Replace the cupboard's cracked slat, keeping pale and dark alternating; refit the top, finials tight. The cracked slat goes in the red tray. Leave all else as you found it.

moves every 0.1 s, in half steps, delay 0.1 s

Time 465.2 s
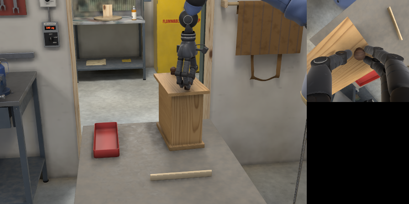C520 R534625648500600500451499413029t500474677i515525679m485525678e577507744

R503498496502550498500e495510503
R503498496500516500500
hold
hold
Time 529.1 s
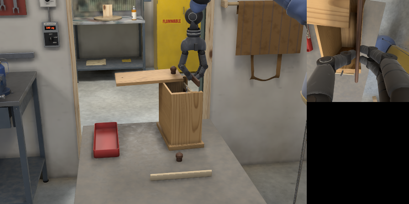C520 R541624672500600500598501519004t500485676i515512678m485513678e595503762

R477468404500496500500e454474428
R475474396500494498500e446482421
R475480394502490500500e445486414
R475486394500488500500e447490413
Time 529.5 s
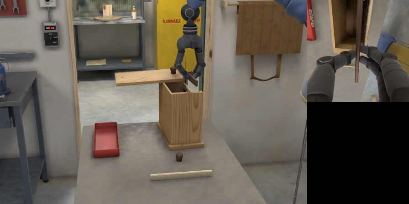C520 R536618651501600500597499523004t500485676i515512678m485513678e585496746

R472494397500488500500e449498413
R469506396500488500500e448506411
R464518398500488500500e446514408
R461530403500486500500e448522411
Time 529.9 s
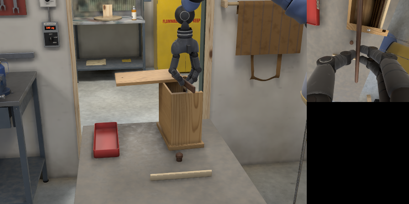C520 R530618631501600501595498531004t500485676i515512678m485513678e573494724

R460542407500486502500e450532411
R459552413500486502500e451538413
R460560419500484502500e453544416
R459566425500484502500e456550419
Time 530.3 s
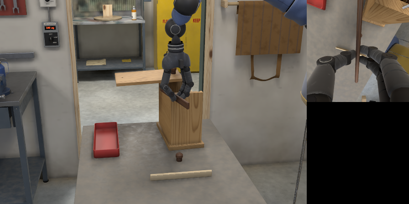C520 R520629608502600502591497542004t500485676i515512678m485513678e562499703

R458570429500486500500e460554419
R460572431500486500500e464556420
R460572431500486502500e468558421
R460572429500486502500e473558418
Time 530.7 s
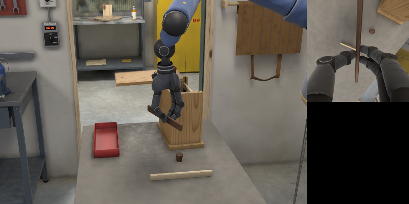C520 R511645592503600503585496552004t500485676i515512678m485513678e553510684

R460568429500486502500
R459568427500486502500
R459566423500486502500
R459566425500488502500
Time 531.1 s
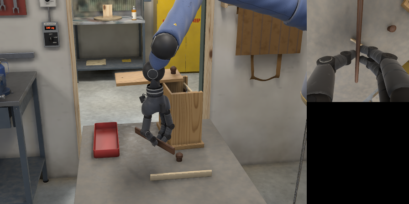C520 R503659578504600503580495560004t500485676i515512678m485513678e548523663

R461566424500488502500e489590417
R463568426499490504500e489608427
R466576433499494504500e495614428
R475580447500496502500e500616433
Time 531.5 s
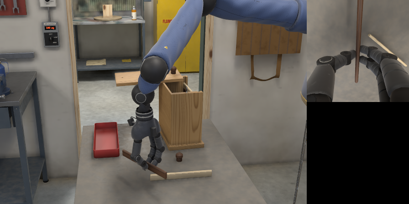C520 R493676559504600503574495567004t500485676i515512678m485513678e546541644

R486582467e503602450
R492568486e504572470
R498548498e502554488
R499528504e498542498
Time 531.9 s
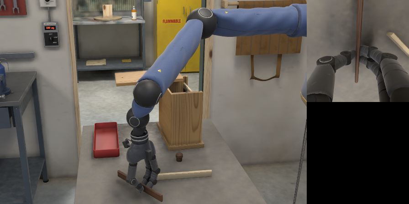C520 R490692551504600503573495568004t500485676i515512678m485513678e547561633

hold
hold
hold
hold
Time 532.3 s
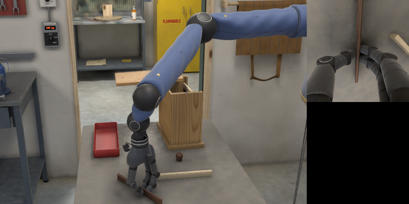C520 R490695552504600503573495568004t500485676i515512678m485513678e546565633

hold
R504498503
R503498505
hold
hold
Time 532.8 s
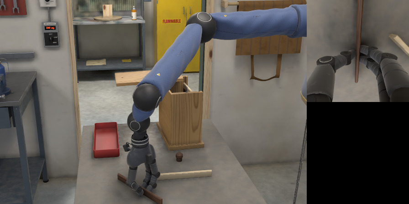C520 R490695552503600503573496568004t500485676i515512678m485513678e546565634

R502496500
hold
Rt500510496i500491497m500492497
Rt500503499i500497499m500497499
Rt500499500i500501500m500501500
Rt500498500i500502500m500502500
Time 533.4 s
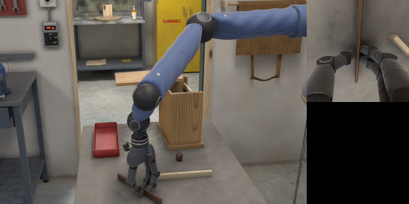C520 R490695552503600503573496568006t500484676i515513678m485513678e546565634

Rt500497500i500503500m500503500
Rt500496500i500504500m500504500
Rt500494500i500507500m500506500
Rt500496500
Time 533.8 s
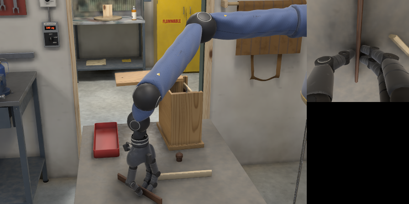C520 R490695552503600503573496568014t500480677i515517678m485517678e546565634

hold
hold
R502496500m500501500
R502486500
R502476500
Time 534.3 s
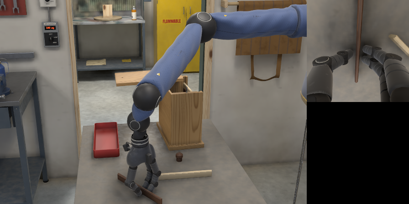C520 R490695552503600503573496568021t500477677i515521678m485521678e546565634

R502466500
R506460503
R515452519
R523444539
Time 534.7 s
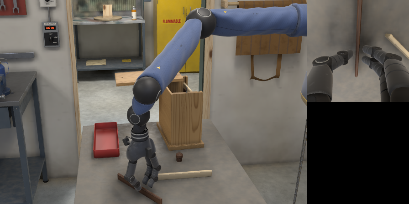C520 R490689553503600503573496568021t500477677i515521678m485521678e546560636

R530436557500502500500
R536432566500504500500
R540430571500508498500
R540432571500510498500
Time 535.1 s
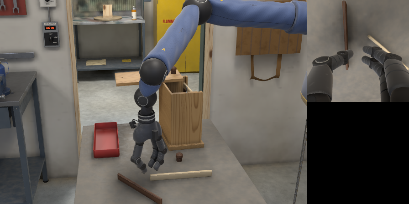C520 R496675564502600503574497567021t500477677i515522678m485521678e543549653

R538432570500512498500
R538432570500512498500
R540434571500512498500e511456583
R540436571500512498500e519438573
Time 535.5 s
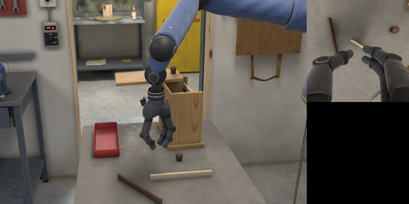C520 R504660580501600502579498561022t500477677i515522678m485521678e544538674

R540434571500514498500e526426568
R540434571500514498500e527440572
R540438571500514498500e526460580
R539438574500514498500
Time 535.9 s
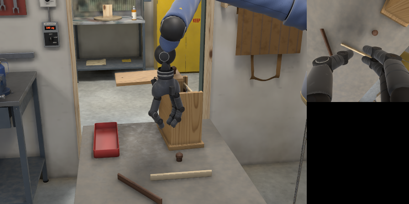C520 R512647596501600502585498552022t500477677i515522678m485521678e549523692

R539440576500514498500
R539440576500516498500e541448575
R538442578500516498500e550432568
R541446577502514500500e550450572
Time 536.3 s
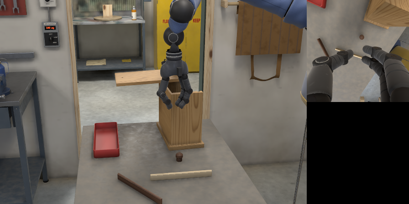C520 R520634614501600501591499542022t500477677i515522678m485521678e557513711

R540452581502514500500e548472582
R537458584500514498500e549484587
R536466588500512498500e552490593
R538476591500512498500e552496589
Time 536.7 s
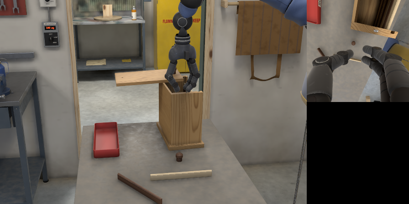C520 R528623632500600501595500532022t500477677i515522678m485521678e569505729

R538488591500512498500e553504587
R536500590500512500500e553514587
R532516591500510500500e551524585
R528530587502508498500
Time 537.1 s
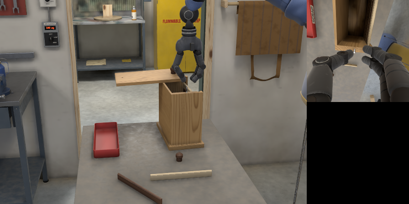C520 R536621653500600500597501523022t500477677i515522678m485521678e582505749

R526544578502506498500
R520552565
R515548541
R508536520
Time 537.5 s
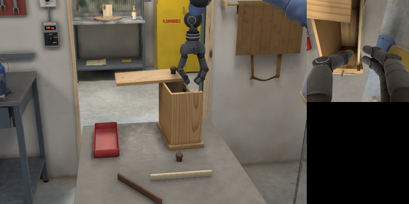C520 R541630671500600500598500519022t500477677i515522678m485521678e590513764

R505518505
Re503500505
hold
hold
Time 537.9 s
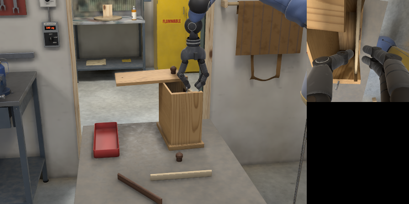C520 R542635675500600500598500519022t500477677i515522678m485521678e591516766

hold
hold
R501498494
hold
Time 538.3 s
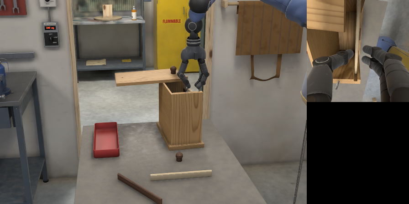C520 R542635675500600500598500519022t500477677i515522678m485521678e591515766

R501498494
hold
hold
hold
